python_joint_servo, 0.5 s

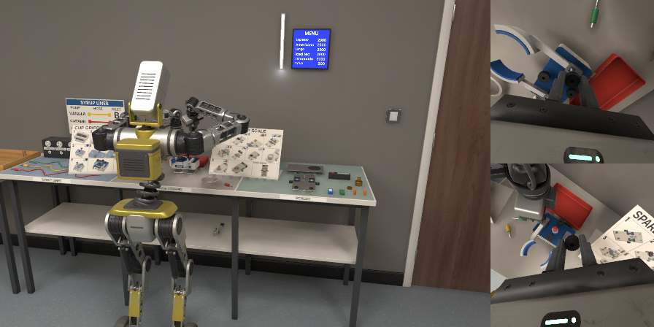R joints 102 40 -76 115 -109 84 29, 490 -95 1146, 64 19 -74, 60 -72 34, 25. L joints 98 4 -96 52 -81 91 159, 556 29 1004, 0 1 -100, 93 38 0, 26. Torso joints 413. Base. Camera -1620 -679 1591, 95 13 -29, 13 -99 1
right.servo_j([1.772, 0.707, -1.325, 2.015, -1.896, 1.466, 0.499])
right.gripper.move(0.025)
left.servo_j([1.707, 0.073, -1.670, 0.899, -1.415, 1.593, 2.781])
left.gripper.move(0.026)
torso.move(0.413)
base.move(0.000, 0.000, 0.000)

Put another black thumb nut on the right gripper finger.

right.servo_j([1.771, 0.707, -1.325, 2.016, -1.897, 1.466, 0.499])
right.gripper.move(0.000)
left.servo_j([1.688, 0.078, -1.675, 0.906, -1.421, 1.571, 2.795])
left.gripper.move(0.000)
